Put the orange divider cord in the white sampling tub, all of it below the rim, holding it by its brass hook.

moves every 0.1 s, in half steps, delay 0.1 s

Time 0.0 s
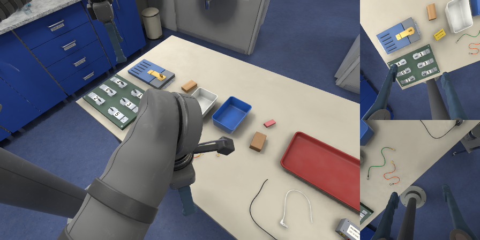C554 R492611282500600500529500404124e450556210 L437589397500600500529500404124e367539440

hold
R505504506500494500500
R513510518500482500500
R527522535500466497500
R538530550499452496500
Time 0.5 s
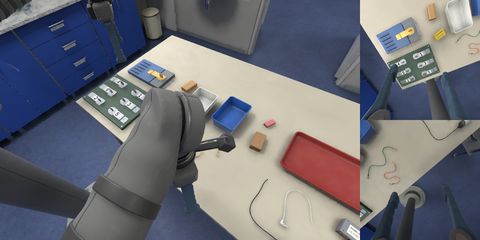C554 R495612284500600500538500407124e451557214 L437589397500600500529500404124e367539440

R544538560499442496500
R547538563499438496500
R548540564499438496500
R548540564497438494500
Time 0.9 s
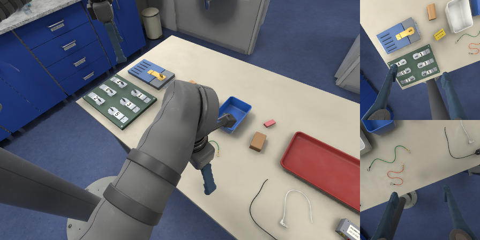C554 R502619294502600500568499426124e453564227 L437589397500600500529500404124e367539440

R548542564499438493500
R548544564499436493500
R550548563499438493500
R551554564496438493500
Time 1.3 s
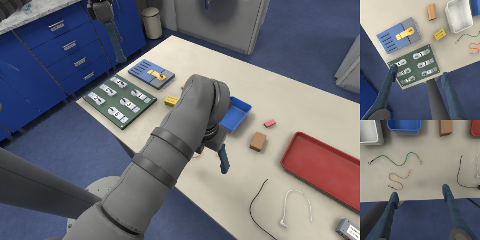C554 R511626306504600500590497456124e454569243 L437589397500600500529500404124e367539440

R547566560496442493500
R540576553496448493500
R530574538497462494500
R520558525497474494500
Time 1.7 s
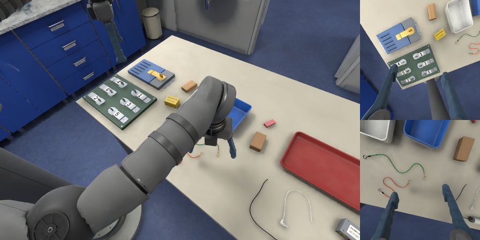C554 R518639315506600499599494487124e451572260 L437589397500600500529500404124e367539440

R512536513
R508518506
R504508504500498497500
hold
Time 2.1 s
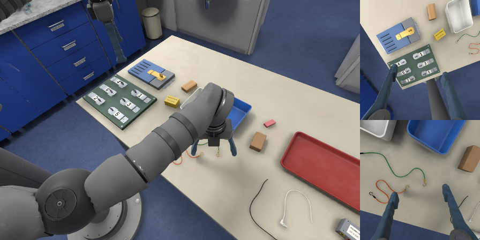C554 R519643317508600499599492492124e450573264 L437589397500600500529500404124e367539440

hold
hold
R501502499
R506514500500498500500
R510528502
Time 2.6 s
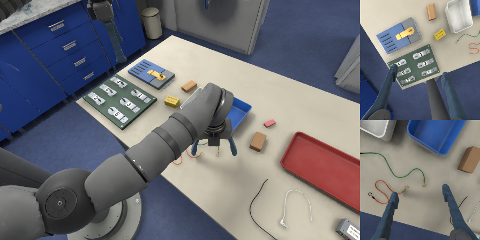C554 R519644317508600499599492493124e449573265 L437589397500600500529500404124e367539440

R510532505
R506528503500498500500
R501520501
R501518501
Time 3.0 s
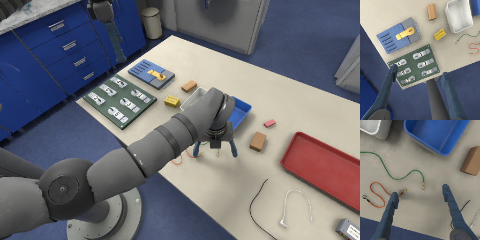C554 R521649317508600499600492494124e448573270 L437589397500600500529500404124e367539440

R501516501
R500514500
R500512500
R500510500
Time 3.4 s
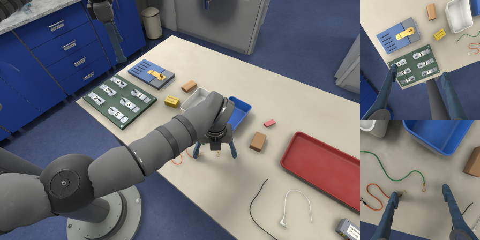C554 R521651317508600499600492495124e447574271 L437589397500600500529500404124e367539440

hold
hold
hold
R500510500
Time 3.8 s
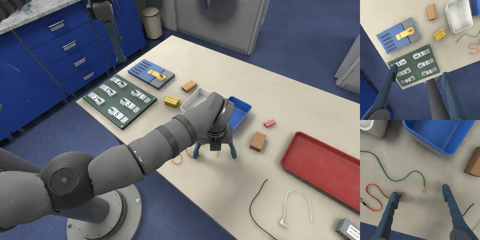C554 R521652317507600499600493494124e447573273 L437589397500600500529500404124e367539440

R500512500
hold
hold
R493510501
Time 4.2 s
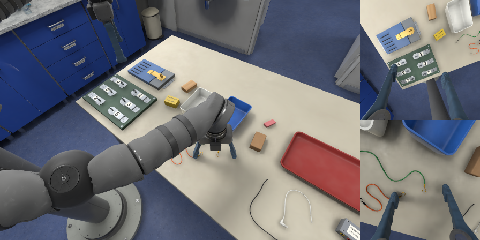C554 R521652317507600499600493495124e447573273 L437589397500600500529500404124e367539440

R482508501500500497480
R472508502500500494500
R469508502500500494460
R467508503500500494460
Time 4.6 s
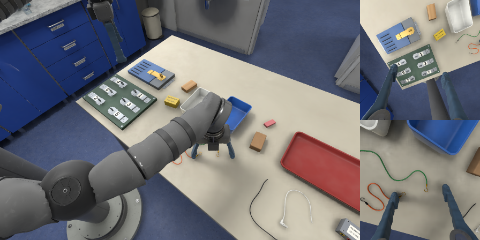C554 R518652317508600499600492495124e448577264 L437589397500600500529500404124e367539440

R466510501500500494460
R470514500500502500460
R473518497501502507460
R473520497501502513500
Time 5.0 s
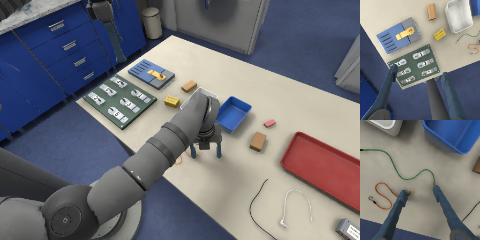C554 R512651318508600499600492495052e448580259 L437589397500600500529500404124e367539440

R473520497501500513479
R466520499501500510500
R470520497500500506475
R477518499
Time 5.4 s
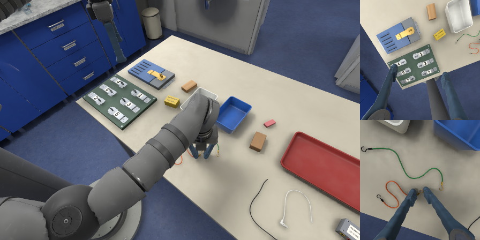C554 R507653318501600500600499494014e448582259 L437589397500600500529500404124e367539440

hold
R493514498
hold
hold
R493502498
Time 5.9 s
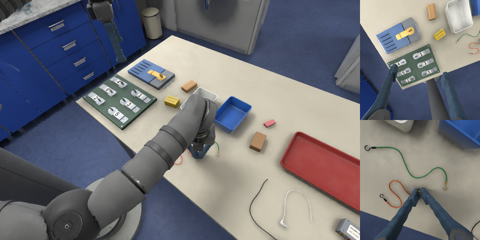C554 R506653318501600500600499494002e448582258 L437589397500600500529500404124e367539440

R489488500
R479460501501500499500
R467428503
R453398505504500496500e518468440
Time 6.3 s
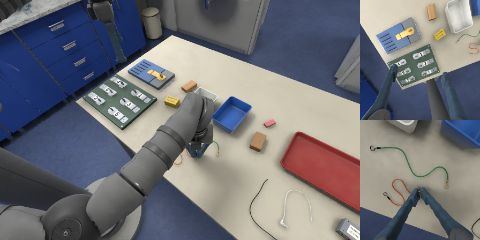C554 R503647318502600501600498494002e449581253 L437589397500600500529500404124e367539440

R439384507506500497500
R428376507507500493500
R425374507509500492500
R429372506509500492500
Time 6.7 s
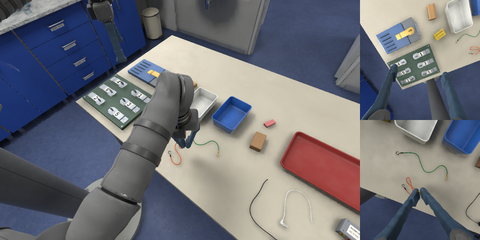C554 R491627320507600505600493494002e452574241 L437589397500600500529500404124e367539440

R440372503510500491500
R457372504512500492500
R473372503510500491500
R490372509510498491500
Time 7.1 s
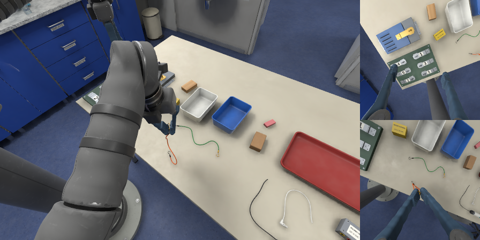C554 R483605320514598512599487493002e454562235 L437589397500600500529500404124e367539440

R502370520512500489500e507432505
R513372532512500489500
R521374543513500488500
R529386558512500486500
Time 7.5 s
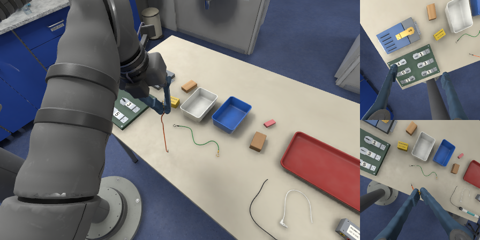C554 R484583325520596518598481492002e455550237 L437589397500600500529500404124e367539440

R535400571512500486500
R543428585512500486500
R548452597512500486500
R554476608513500485500e490510599
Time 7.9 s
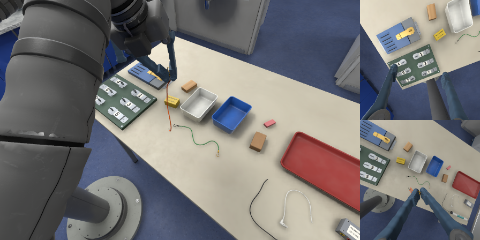C554 R491569339527593525596475491002e455543249 L437589397500600500529500404124e367539440

R558490616513500485500
R558498613513500485500
R555500607513500482500
R549500594513500482500
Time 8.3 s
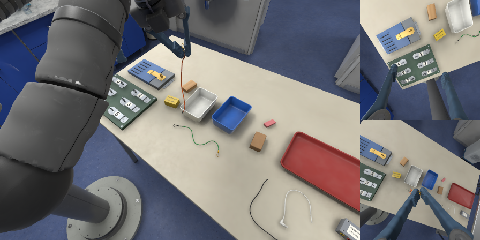C554 R501567358533589531594469489002e452544267 L437589397500600500529500404124e367539440

R542502581512500484500
R534500567512500486500
R528500553510500488500
R521500540
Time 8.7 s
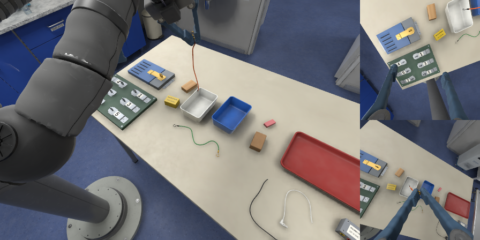C554 R507567370540584536592462487002e448545277 L437589397500600500529500404124e367539440

R516502529506500495500
hold
R505500506
hold
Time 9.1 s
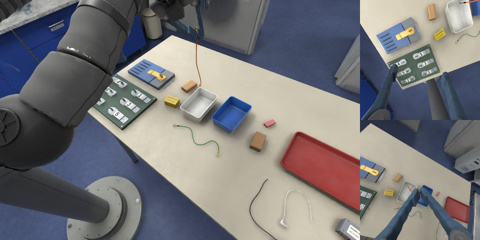C554 R509567374542583538591461486002e447545280 L437589397500600500529500404124e367539440

hold
hold
hold
hold
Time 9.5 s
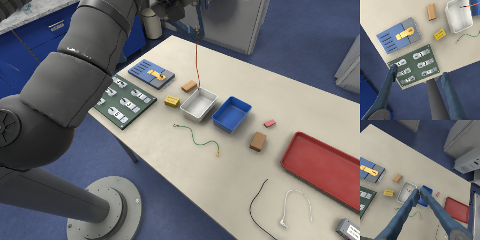C554 R509567374542582538591461486002e447545280 L437589397500600500529500404124e367539440

hold
hold
hold
hold
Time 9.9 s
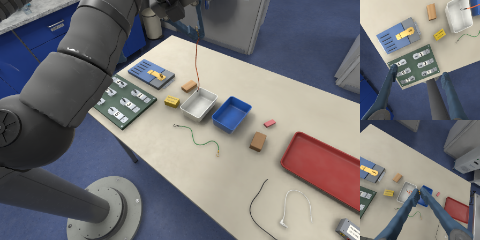C554 R509567374542582538591461486002e447545280 L437589397500600500529500404124e367539440

hold
hold
hold
hold
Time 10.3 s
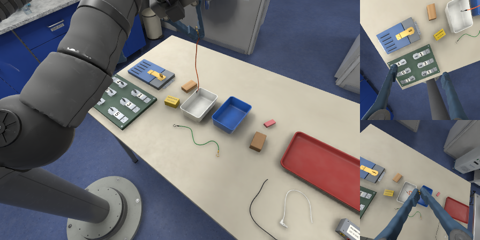C554 R509567374542582538591461486002e447545280 L437589397500600500529500404124e367539440

hold
hold
hold
hold
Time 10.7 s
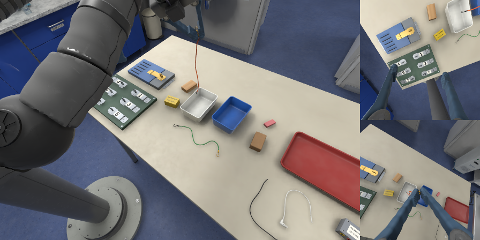C554 R509567374542582538591461486002e447545280 L437589397500600500529500404124e367539440

hold
hold
hold
hold
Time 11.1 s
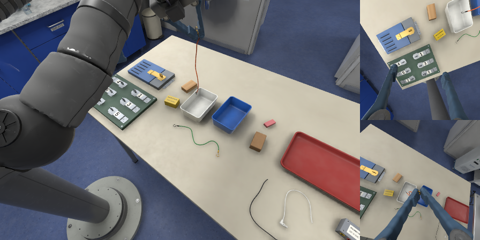C554 R509567374542582538591461486002e447545280 L437589397500600500529500404124e367539440

hold
R500518500
R500538500
R501568499
R504586499
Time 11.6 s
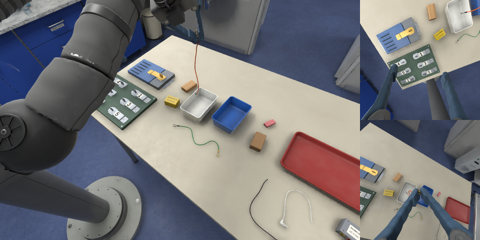C554 R509572374542582538591461486002e448548279 L437589397500600500529500404124e367539440

R504598499
R506602500
R504602502
R506602503
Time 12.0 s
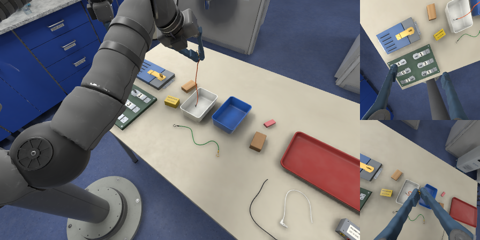C554 R510590374541583538591461486002e448559277 L437589397500600500529500404124e367539440

R505602506
R505604506
R504602507
R505602509
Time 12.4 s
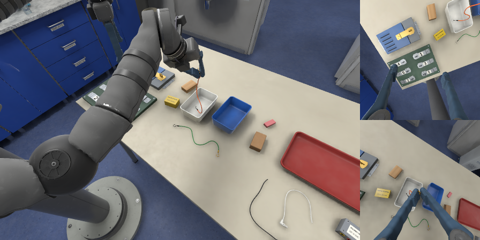C554 R511608375541583538591461486002e447568277 L437589397500600500529500404124e367539440

R505600509
R505602509
R504602507e484534515
R504600507
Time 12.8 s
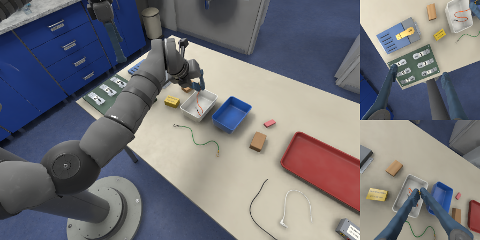C554 R512625377541583538591461486002e444575279 L437589397500600500529500404124e367539440

R504596507
R504586507
R505574506
R504558504
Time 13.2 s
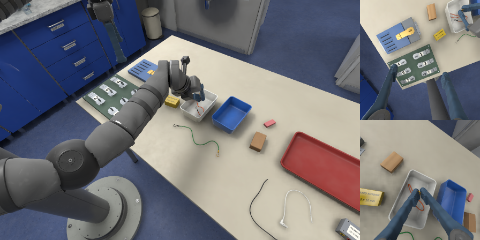C554 R513641378541583538591461486002e440580283 L437589397500600500529500404124e367539440

R503542503
R500526503
R501512501
hold
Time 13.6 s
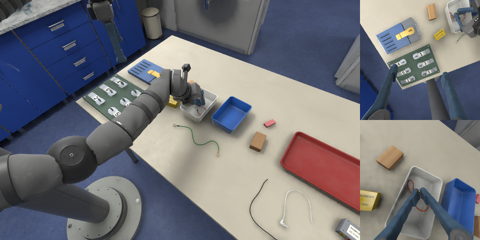C554 R513647378542582538591461486002e438581286 L437589397500600500529500404124e367539440

R500502500
hold
hold
hold
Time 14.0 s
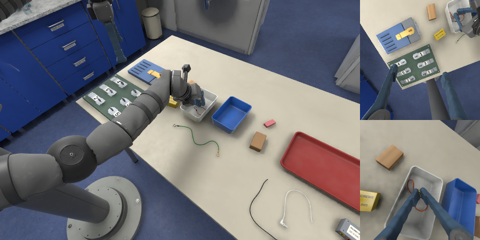C554 R513647378542582538591461486002e437581286 L437589397500600500529500404124e367539440

hold
hold
hold
hold
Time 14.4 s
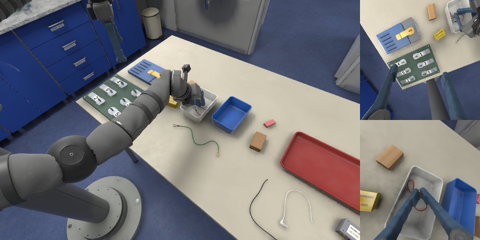C554 R513647378542582538591461486002e437581286 L437589397500600500529500404124e367539440

hold
hold
hold
hold
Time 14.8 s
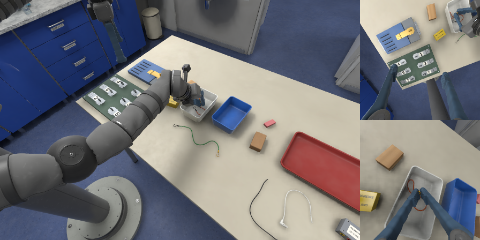C554 R513647378542582538591461486002e437581286 L437589397500600500529500404124e367539440

hold
hold
hold
R500500500500500500516
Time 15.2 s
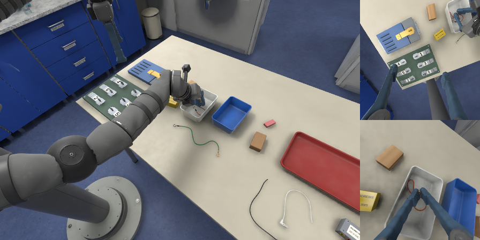C554 R513647378542582538591461486002e437581286 L437589397500600500529500404124e367539440

hold
hold
hold
hold
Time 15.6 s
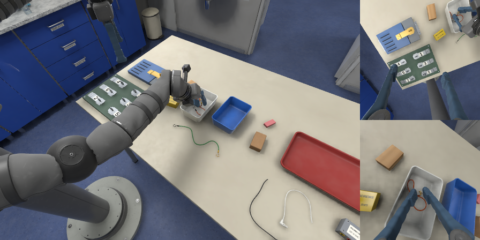C554 R513647378542582538591461486022e437581286 L437589397500600500529500404124e367539440

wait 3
R500498500
R500488500
R499474499
R496446496
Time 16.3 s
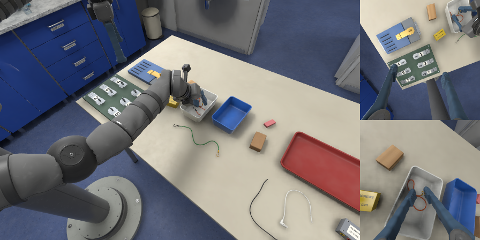C554 R513646378542582538591461486022e438581285 L437589397500600500529500404124e367539440

R492422491
R478402479
R465394467500500500538e540480428
R455394457
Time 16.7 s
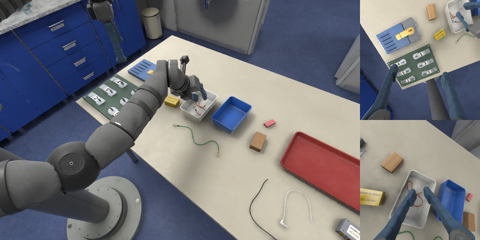C554 R511633376542582539591460486022e444579276 L437589397500600500529500404124e367539440

R454400456499500501500
R462424464
R471448475
R485472487
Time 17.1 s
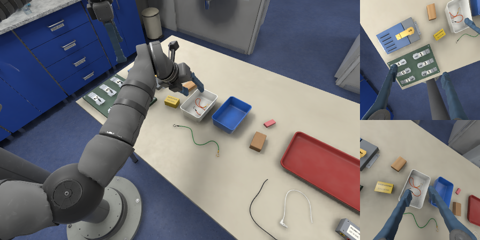C554 R503616369542582538591460486060e448576266 L437589397500600500529500404124e367539440

hold
hold
hold
hold
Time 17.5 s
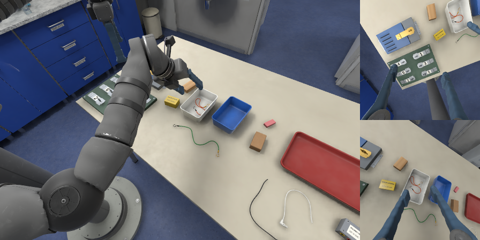C554 R502614368542583538591461486060e449575266 L437589397500600500529500404124e367539440

hold
hold
hold
hold
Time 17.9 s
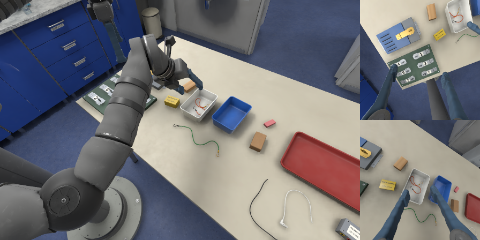C554 R502614368542583538591461486060e449575266 L437589397500600500529500404124e367539440

hold
hold
hold
hold
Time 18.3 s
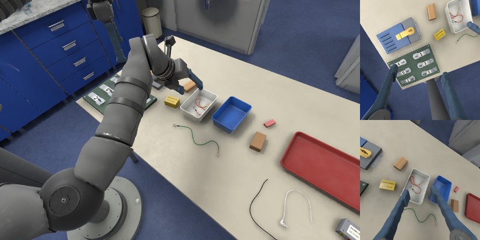C554 R502614368542583538591461486060e449575266 L437589397500600500529500404124e367539440

done
